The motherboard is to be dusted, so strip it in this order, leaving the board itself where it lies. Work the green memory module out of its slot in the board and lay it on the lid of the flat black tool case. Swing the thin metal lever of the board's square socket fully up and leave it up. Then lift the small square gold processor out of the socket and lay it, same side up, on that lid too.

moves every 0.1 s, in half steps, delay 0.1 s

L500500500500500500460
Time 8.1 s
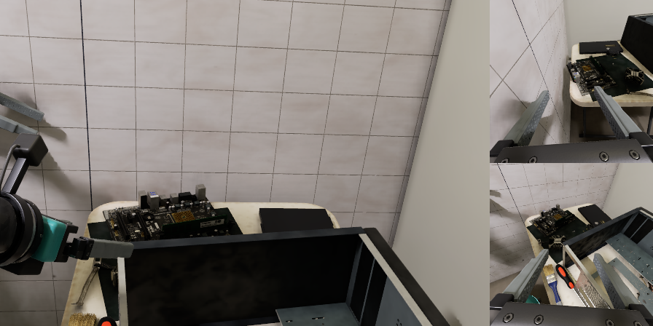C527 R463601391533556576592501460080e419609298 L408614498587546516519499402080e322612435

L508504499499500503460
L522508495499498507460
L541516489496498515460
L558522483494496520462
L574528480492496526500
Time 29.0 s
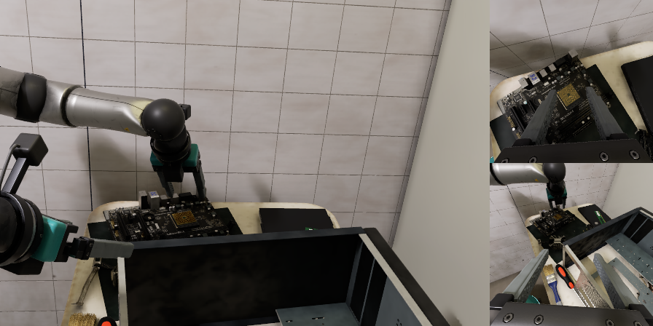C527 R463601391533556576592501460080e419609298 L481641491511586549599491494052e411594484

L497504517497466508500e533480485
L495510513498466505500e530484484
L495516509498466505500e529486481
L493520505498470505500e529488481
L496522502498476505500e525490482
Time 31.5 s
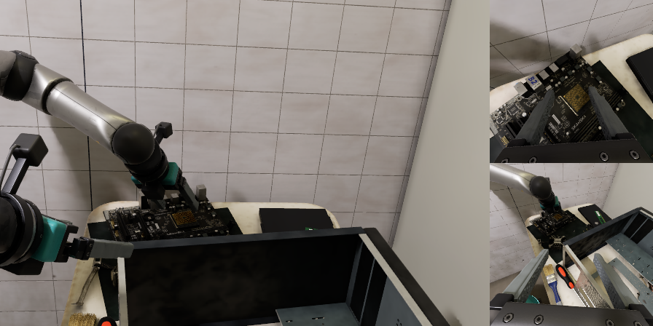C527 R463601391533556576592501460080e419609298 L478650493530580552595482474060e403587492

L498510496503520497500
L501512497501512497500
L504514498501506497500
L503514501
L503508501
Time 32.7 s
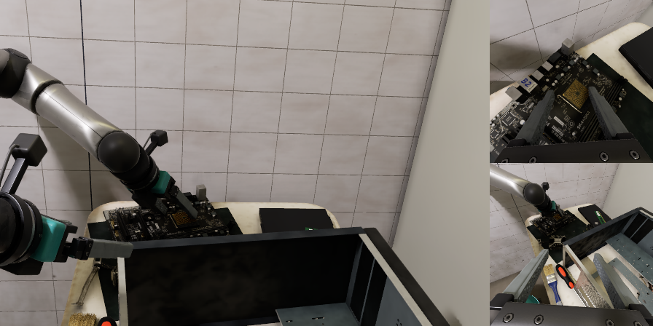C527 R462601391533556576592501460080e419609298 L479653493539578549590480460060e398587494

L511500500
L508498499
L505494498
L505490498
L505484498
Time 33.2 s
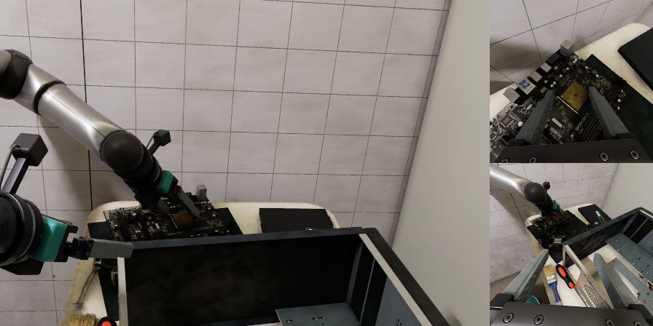C527 R463601391533556576592501460080e419609298 L480653493539578549590480461061e399587494

L507482495
L506480493
L506482493
L503488497
hold
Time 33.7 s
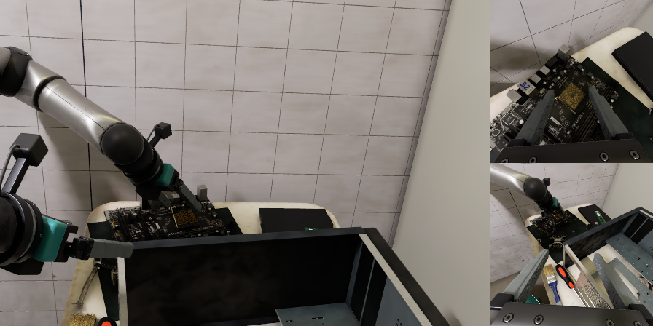C527 R463601391533556576592501460080e419609298 L480649492539578549589480460060e399586494

hold
hold
L502492495
L506482489500502500500
L509476481
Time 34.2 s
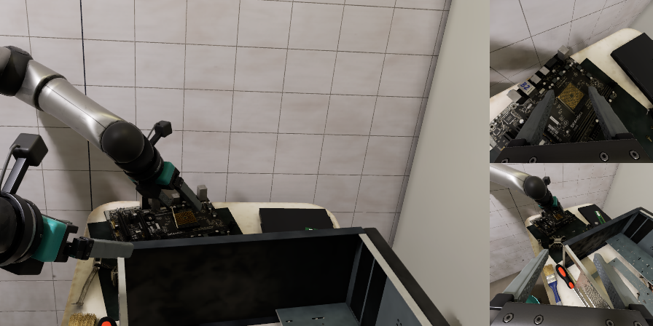C527 R463601391533556576592501460080e419609298 L481648491540578549589479460060e399586494

L512478477
L512482473
L513484470
L512490473
L511496475
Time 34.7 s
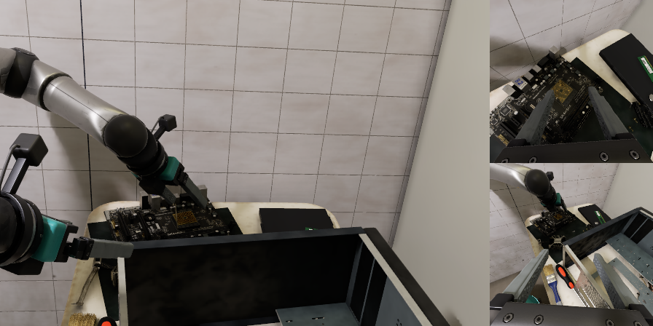C527 R463601391533556576592501460080e419609298 L484642485540578548589479460060e404586492

L508500483e516498493
L504500494
L499494503500498500500
L494490511498492501491
L492492521497484503500
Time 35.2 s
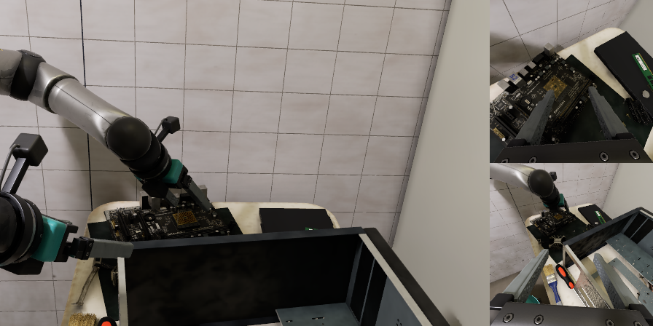C527 R463601391533556576592501460080e419609298 L485641482539578549589480460060e407586491

L492498526496476506500
L493502525494468507500
L493502525493464510500
L493502525493464510500
L493502525493464510500
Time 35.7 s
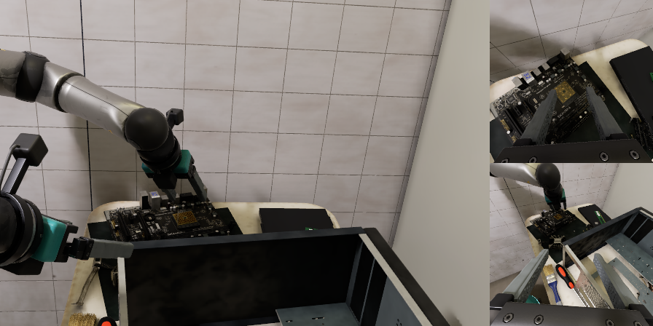C527 R463601391533556576592501460080e419609298 L483640488523582552597484484052e410586489

L493502523493464510500
L494502522493464510500
L494508520493464510500
L495512518495466509500
L496518511495468509500
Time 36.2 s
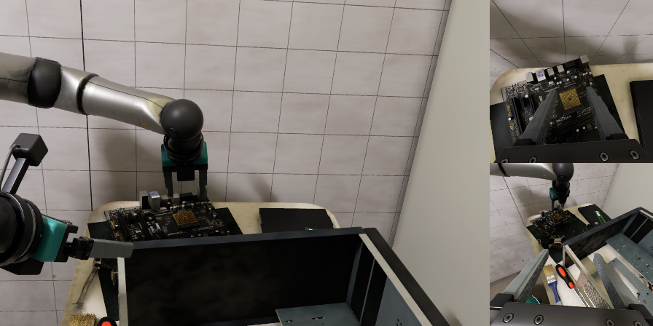C527 R463601391533556576592501460080e419609298 L481642494497587550598493518052e418587483

L495524504496472506500
L496524502498480505500
L498518501497488503500
hold
L500502500
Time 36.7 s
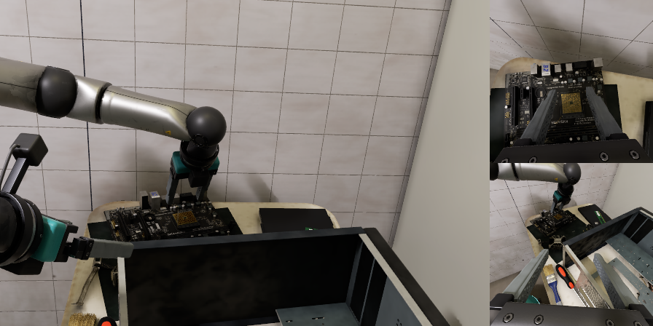C527 R463601391533556576592501460080e419609298 L480647495481588544592500540052e424588477

hold
hold
L498512496
L499524494
L499528494
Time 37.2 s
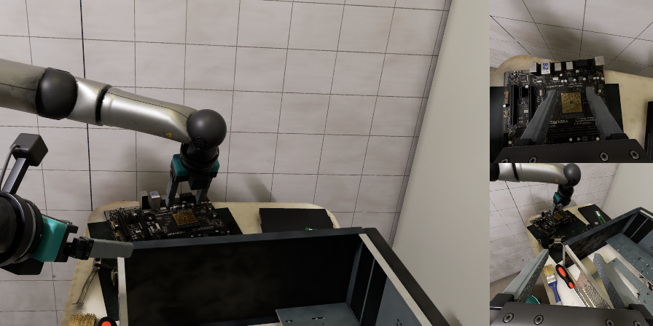C527 R463601391533556576592501460080e419609298 L480649495481588543592500540052e424588476

L500524496
L499518498
L500512500
L500508500
hold
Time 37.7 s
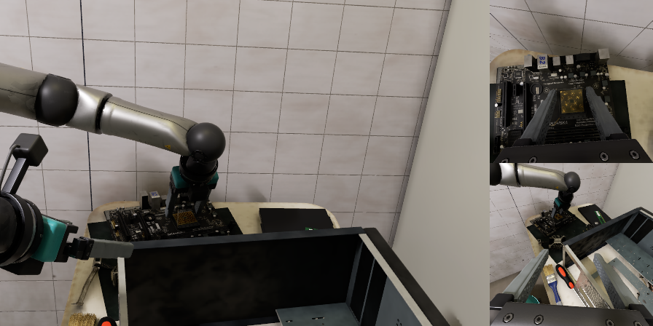C527 R463601391533556576592501460080e419609298 L480654494481588544592500540052e424591475

hold
L500498500500498500496
hold
L502500499500500500496
hold
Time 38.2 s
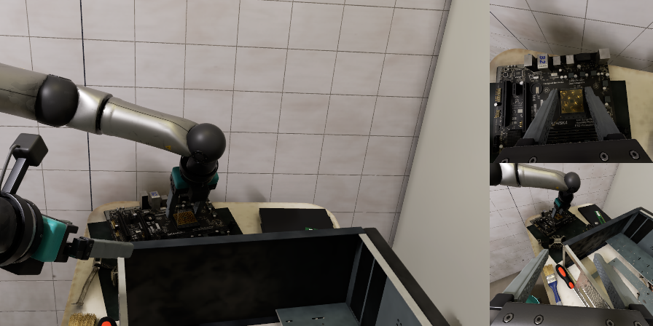C527 R463601391533556576592501460080e419609298 L479654494481588543591500541044e424591474

L500500500500500500496
hold
L500500500500500500496
hold
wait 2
L500486500
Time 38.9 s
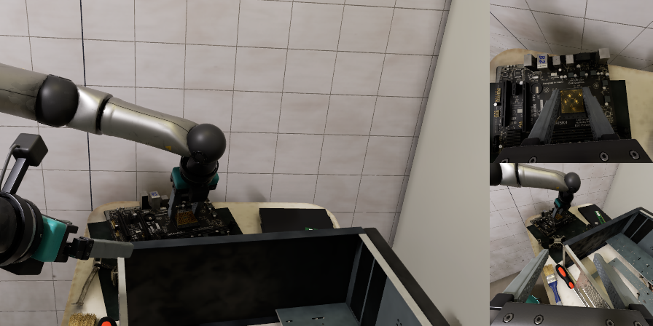C527 R463601391533556576592501460080e419609298 L480654494481588544591500540039e425591474

L503468501
L512450501502506499500
L521442502504512498500e507470510
L533456501505524498500e511470506
L544476500508532499500e512478497
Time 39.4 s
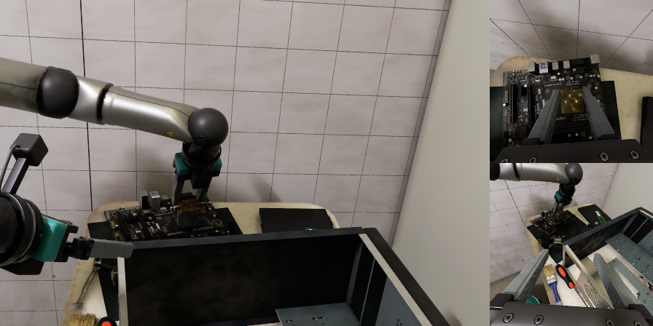C527 R463601391533556576592501460080e419609298 L482645494484588546593498536039e425587476

L549492502512536497500
L551496502511538495500
L550498500511538495500
L550498500509538496500
L549498498509538496500
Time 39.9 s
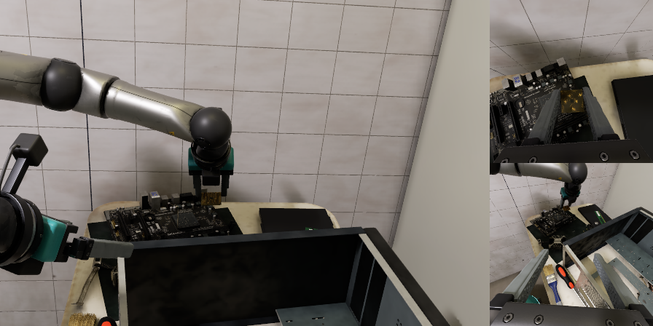C527 R463601391533556576592501460080e419609298 L495641495503583556600494504039e428584475

L550498500511538495500
L549500498511538495500
L549500498509538496500
L549498498509536496500
L549498498511536495500
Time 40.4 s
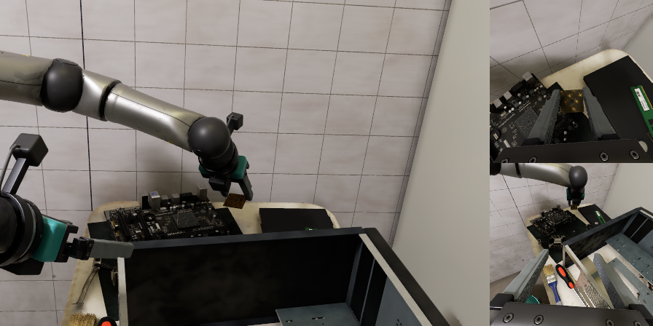C527 R463601391533556576592501460080e419609298 L508641494526577558594492468039e428584474

L550498495511538495500
L549498496512538497500
L549498496510538498500
L550500493509538496500
L550502493509538496500
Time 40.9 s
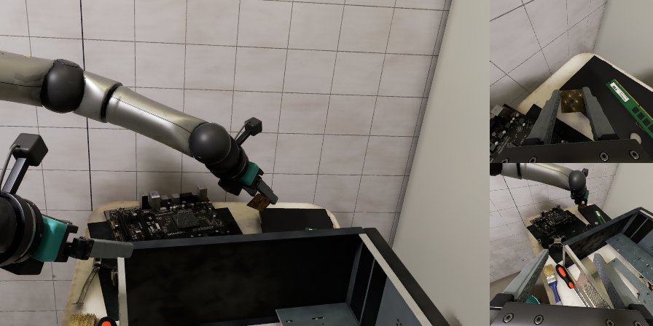C527 R463601391533556576592501460080e419609298 L522641494548570553578495437039e428584474

L545508493509536496500
L535522495507528497500
L525536498505520498500
L514540496
L504534498501504497500
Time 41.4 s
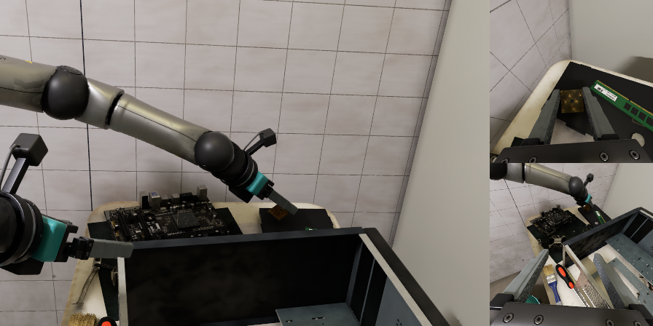C527 R463601391533556576592501460080e419609298 L533645493563565542556499417039e430586470

L500526500
L498520501500500500500
L500518500
L500514500
L497512499
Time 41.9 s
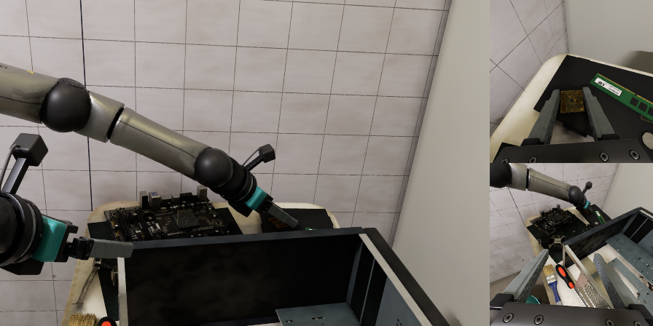C527 R463601391533556576592501460080e419609298 L533652493565564542555499416040e431589466

hold
hold
L498506501499500503517
L498502501
hold
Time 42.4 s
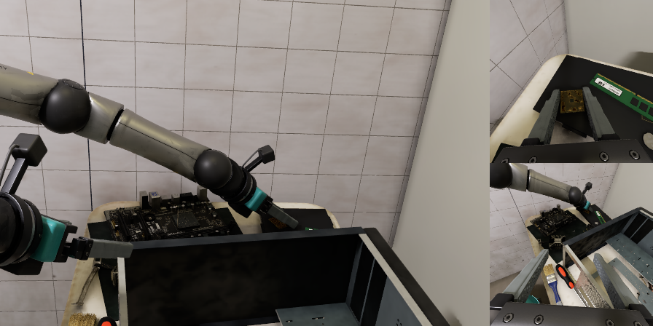C527 R462601391533556576592501460080e419609298 L533652492565564542555499416044e431590466

L500498500
L497488499
L494472496
L485454496
L478440494500500500524
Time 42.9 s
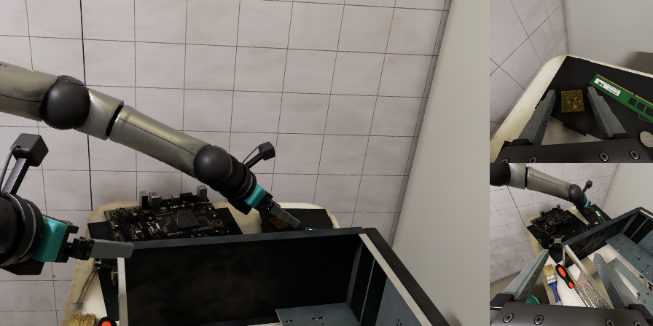C527 R463601391533556576592501460080e419609298 L532649492564564542555499416056e430588469

L459434496
L445434498e451462567
L444440501
L451452502
L463466501
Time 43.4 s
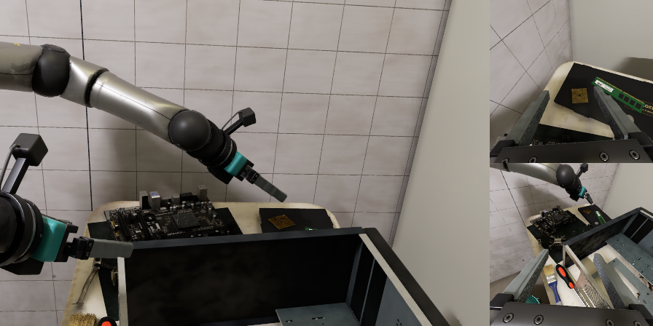C527 R463601391533556576592501460080e419609298 L521632491565564542555499416080e419580485

L476478500
L489490500
hold
hold
L500500500
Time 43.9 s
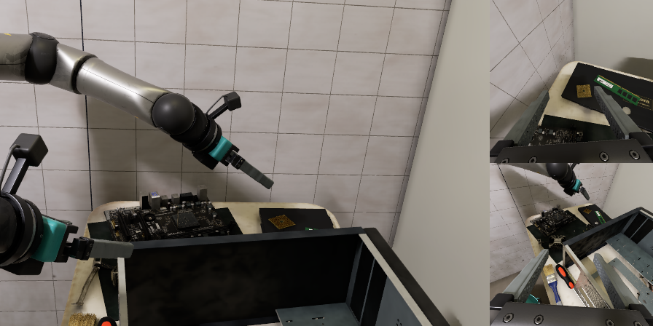C527 R463601391533556576592501460080e419609298 L516627491564564542555499416080e415577489

hold
hold
hold
hold
hold
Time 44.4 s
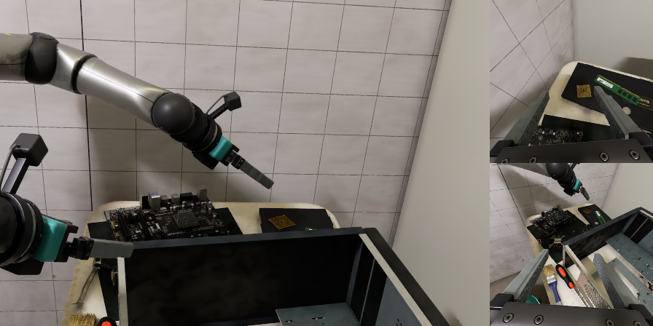C527 R463601391533556576592501460080e419609298 L516627491564564542555499416080e415577489

hold
hold
hold
hold
hold
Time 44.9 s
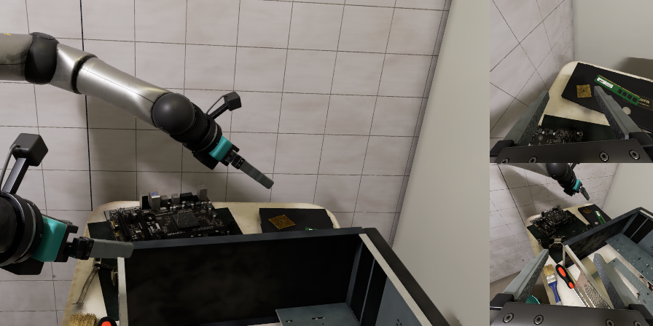C527 R463601391533556576592501460080e419609298 L516627491564564542555499416080e415577489

done
